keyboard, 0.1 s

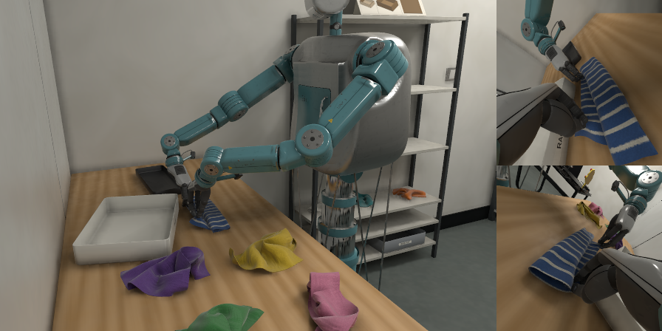R -235 518 1287, 0 100 -1, 43 -1 -90, 0, tips 14 44 122, 19 56 125, 5 53 123. L -164 488 1118, -6 100 -3, 60 2 -80, 0, tips 10 -44 122, 19 -47 123, 3 -53 125. Base. Camera 532, -1 29 96, 100 2 0

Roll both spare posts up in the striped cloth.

R> r2
